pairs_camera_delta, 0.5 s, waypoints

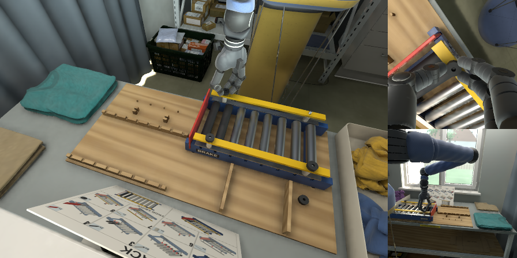R 120 -151 748, -1 59 81, 85 -42 31, 18, tips 0 -21 176, 15 18 177, -15 20 178. Base. Camera 653, 0 -59 -81

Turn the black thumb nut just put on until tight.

position x=+1 y=-2 z=+2 rotation rx=-0.2 ry=+31.7 rz=+43.4 grip=-15 thumb thumb_x=+0 thumb_y=+6 thumb_z=-2 index index_x=+0 index_y=-3 index_z=-1 middle middle_x=+0 middle_y=-6 middle_z=-2 | base forward=+0 left=+0 turn_left=+0.0
